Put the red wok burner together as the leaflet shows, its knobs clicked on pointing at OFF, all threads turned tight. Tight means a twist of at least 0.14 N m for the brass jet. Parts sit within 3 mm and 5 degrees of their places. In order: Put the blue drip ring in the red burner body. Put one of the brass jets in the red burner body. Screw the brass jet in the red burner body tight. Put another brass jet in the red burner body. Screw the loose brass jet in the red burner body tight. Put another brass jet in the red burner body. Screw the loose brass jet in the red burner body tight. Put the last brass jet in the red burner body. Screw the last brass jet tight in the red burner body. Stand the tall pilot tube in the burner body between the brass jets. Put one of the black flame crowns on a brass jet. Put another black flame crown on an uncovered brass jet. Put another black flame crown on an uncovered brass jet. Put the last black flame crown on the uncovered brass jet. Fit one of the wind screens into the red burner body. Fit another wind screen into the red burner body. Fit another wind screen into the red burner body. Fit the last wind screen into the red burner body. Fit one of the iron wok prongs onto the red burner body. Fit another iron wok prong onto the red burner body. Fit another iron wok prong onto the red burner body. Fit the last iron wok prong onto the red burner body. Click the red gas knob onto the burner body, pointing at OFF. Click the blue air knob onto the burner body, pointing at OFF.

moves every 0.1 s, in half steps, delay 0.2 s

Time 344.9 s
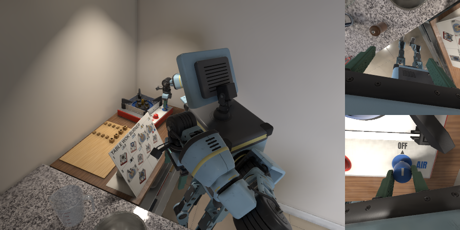C533 R509711609500600500522500598036e569629572 L516637367500600501461499592110e562606310

R498516499
R500514500
R500514500
R500510500
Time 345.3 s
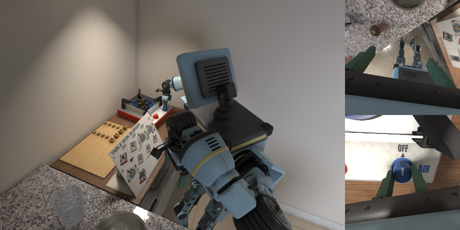C533 R509715609500600500522500598036e569630572 L516637367500600501461499592110e562606310

hold
hold
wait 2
R500512500
R500516500
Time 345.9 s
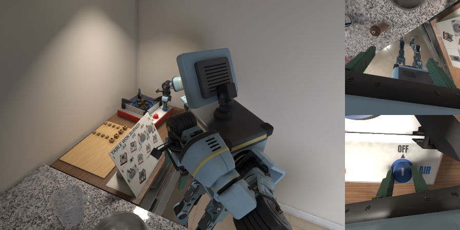C533 R509716609500600501522500598036e569630572 L516637367500600501461499592110e562606310

R500520500
R500524500
Re499516502
hold
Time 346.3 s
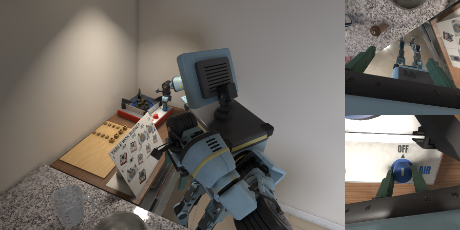C533 R509716609499600501522499598036e568631572 L516637366500600501461499592110e562606310

hold
hold
hold
hold
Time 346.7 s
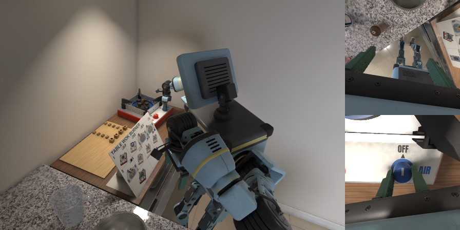C533 R509716609499600501522499597036e569632572 L516637366500600501461499592110e562606310

L497498507
L495498509
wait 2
R500530500
R500534500
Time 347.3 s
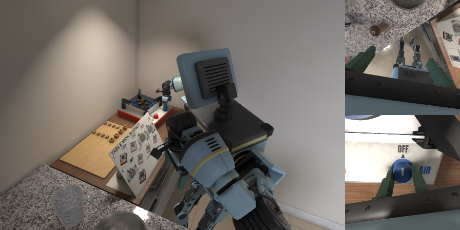C533 R509716609499600501522499597036e569632572 L516637367500600501461499592110e562606310

hold
hold
hold
hold
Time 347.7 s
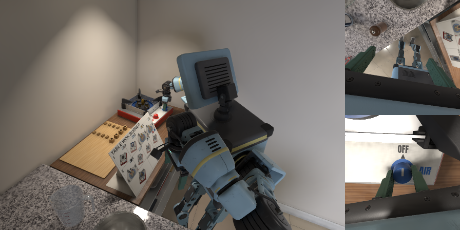C533 R509716609499600501522499598037e569632572 L516637366500600502461499592110e562606310

R500520500
R500514500
R500506500
R500500500
L500500503
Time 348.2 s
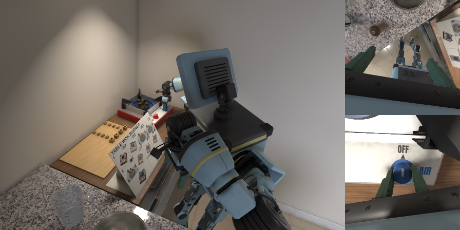C533 R509717609500600501522499598036e569631572 L516637367500600501461499592110e562606310

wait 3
R500498500
hold
L501502496
hold
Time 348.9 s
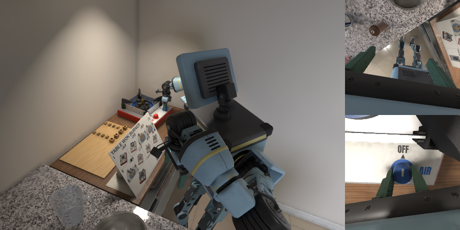C533 R509717609500600501522499598036e569631572 L516637367500600501461499592110e562606310

hold
hold
R500498500497500500515
hold
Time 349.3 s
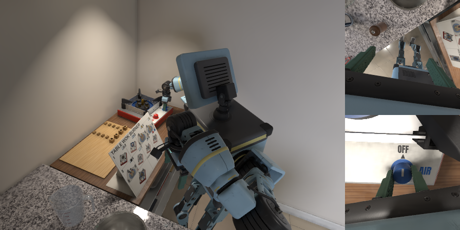C533 R509717609500600501522499598036e569631572 L516637367500600501461499592110e562606310

hold
hold
R500496500
R500476500
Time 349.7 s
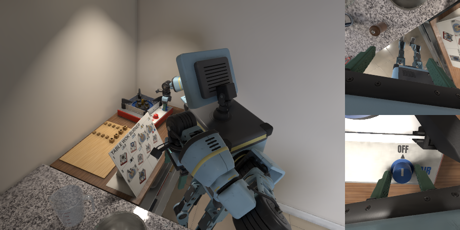C533 R509716609500600500522500598051e569631572 L516637367500600501461499592110e562606310

R501448498
R503420493e520468488
R505402484e527462483
R512394469e534454476
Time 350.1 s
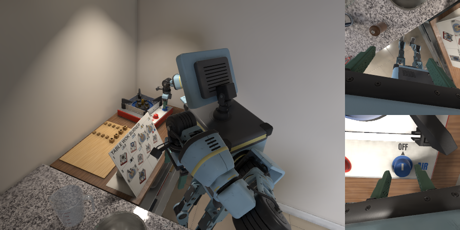C533 R509705608500600500522500598051e571627571 L516637367500600501461499592110e562606310

R516402461e534454474
R510444475
R503484490
L499500502
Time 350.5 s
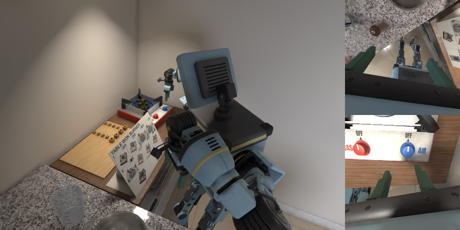C533 R511686602500600500522500598051e577618566 L516637367500600501461499592110e562606310

hold
hold
R500500500
L501500498
